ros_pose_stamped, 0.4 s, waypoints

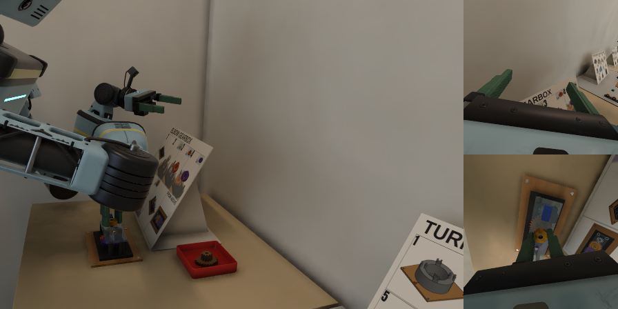R 356 48 70, 0 0 -100, 82 57 0, 25. L 515 264 348, 84 -53 -6, -54 -82 -18, 110. Base. Camera 367 -894 428, 29 94 -19, 96 -28 7
right_pose: {position: {x: 0.3563, y: 0.0481, z: 0.0700}, orientation: {x: -0.462, y: -0.887, z: 0.000, w: 0.000}}
right_gripper: {position: 0.0253}
left_pose: {position: {x: 0.5150, y: 0.2641, z: 0.3484}, orientation: {x: 0.678, y: -0.265, z: 0.673, w: 0.131}}
left_gripper: {position: 0.1100}
base: {forward: 0.0000, left: 0.0000, turn_left: 0.000}

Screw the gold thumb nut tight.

right_pose: {position: {x: 0.3551, y: 0.0495, z: 0.0694}, orientation: {x: -0.201, y: -0.980, z: 0.000, w: 0.000}}
right_gripper: {position: 0.0403}
left_pose: {position: {x: 0.5156, y: 0.2643, z: 0.3480}, orientation: {x: 0.678, y: -0.265, z: 0.672, w: 0.131}}
